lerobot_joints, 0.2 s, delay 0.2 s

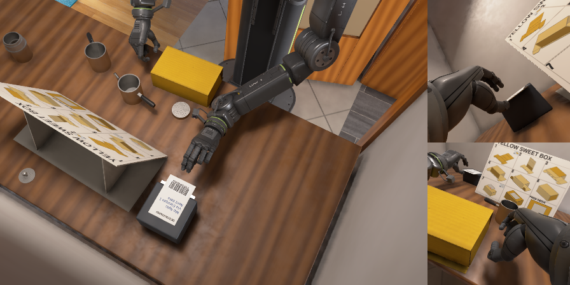R joints -17 59 -32 119 4 -23 72, 354 -201 835, 9 43 -90, 99 5 12, 17, tips 14 19 90, 14 60 92, 5 37 62, -8 34 56, -18 33 50. L joints 17 10 -42 64 -103 -46 126, 614 109 875, 87 8 -48, -48 -4 -88, 29, tips 13 -18 104, 20 -60 106, 5 -60 105, -9 -34 55, -18 -33 50. Torso joints 817. Base. Camera 877 319 1758, -37 -20 -91, -52 85 3
{"right_j1.pos": -17.3, "right_j2.pos": 58.5, "right_j3.pos": -31.9, "right_j4.pos": 118.7, "right_j5.pos": 4.2, "right_j6.pos": -22.9, "right_j7.pos": 71.6, "right_grip.pos": 21, "right_thumb_x.pos": 14.1, "right_thumb_y.pos": 18.6, "right_thumb_z.pos": 90.3, "right_index_x.pos": 14.2, "right_index_y.pos": 60.1, "right_index_z.pos": 91.9, "right_middle_x.pos": 5.1, "right_middle_y.pos": 36.7, "right_middle_z.pos": 62.4, "right_ring_x.pos": -8.3, "right_ring_y.pos": 34.0, "right_ring_z.pos": 56.0, "right_little_x.pos": -17.9, "right_little_y.pos": 32.7, "right_little_z.pos": 50.2, "left_j1.pos": 17.2, "left_j2.pos": 9.5, "left_j3.pos": -41.7, "left_j4.pos": 63.9, "left_j5.pos": -102.8, "left_j6.pos": -45.9, "left_j7.pos": 125.7, "left_grip.pos": 36, "left_thumb_x.pos": 12.5, "left_thumb_y.pos": -18.4, "left_thumb_z.pos": 104.5, "left_index_x.pos": 20.0, "left_index_y.pos": -60.3, "left_index_z.pos": 105.6, "left_middle_x.pos": 5.0, "left_middle_y.pos": -60.4, "left_middle_z.pos": 105.4, "left_ring_x.pos": -8.7, "left_ring_y.pos": -33.6, "left_ring_z.pos": 55.2, "left_little_x.pos": -18.0, "left_little_y.pos": -33.2, "left_little_z.pos": 50.1, "t1.pos": 817.3, "forward.pos": 0.0, "left.pos": 0.0, "turn_left.pos": 0.0}

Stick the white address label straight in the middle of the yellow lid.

{"right_j1.pos": -17.4, "right_j2.pos": 58.5, "right_j3.pos": -31.9, "right_j4.pos": 118.7, "right_j5.pos": 4.1, "right_j6.pos": -22.9, "right_j7.pos": 71.7, "right_grip.pos": 22, "right_thumb_x.pos": 14.2, "right_thumb_y.pos": 18.4, "right_thumb_z.pos": 90.3, "right_index_x.pos": 14.2, "right_index_y.pos": 60.2, "right_index_z.pos": 92.0, "right_middle_x.pos": 5.1, "right_middle_y.pos": 36.6, "right_middle_z.pos": 62.5, "right_ring_x.pos": -8.3, "right_ring_y.pos": 34.0, "right_ring_z.pos": 56.4, "right_little_x.pos": -17.8, "right_little_y.pos": 32.7, "right_little_z.pos": 50.2, "left_j1.pos": 26.3, "left_j2.pos": 5.5, "left_j3.pos": -45.3, "left_j4.pos": 45.9, "left_j5.pos": -106.3, "left_j6.pos": -47.8, "left_j7.pos": 137.0, "left_grip.pos": 36, "left_thumb_x.pos": 12.6, "left_thumb_y.pos": -18.4, "left_thumb_z.pos": 104.5, "left_index_x.pos": 20.0, "left_index_y.pos": -60.3, "left_index_z.pos": 105.6, "left_middle_x.pos": 5.0, "left_middle_y.pos": -60.4, "left_middle_z.pos": 105.4, "left_ring_x.pos": -8.7, "left_ring_y.pos": -33.3, "left_ring_z.pos": 54.3, "left_little_x.pos": -17.3, "left_little_y.pos": -33.3, "left_little_z.pos": 49.6, "t1.pos": 817.3, "forward.pos": 0.1, "left.pos": 0.0, "turn_left.pos": 0.0}
